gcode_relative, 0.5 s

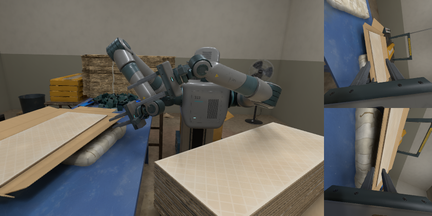R 360 -518 126, -36 -83 -43, -8 -43 90, 28. L 577 -375 316, -2 -90 -43, -8 -43 90, 58. Camera 1285 -273 465, -96 0 -27, -1 100 2

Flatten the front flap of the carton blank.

T1 G91 G1 X-0.5 Y0.2 Z-4.9 A-0.3 B-0.4 C0.0 S28.1
T2 G91 G1 X0.0 Y-0.1 Z0.0
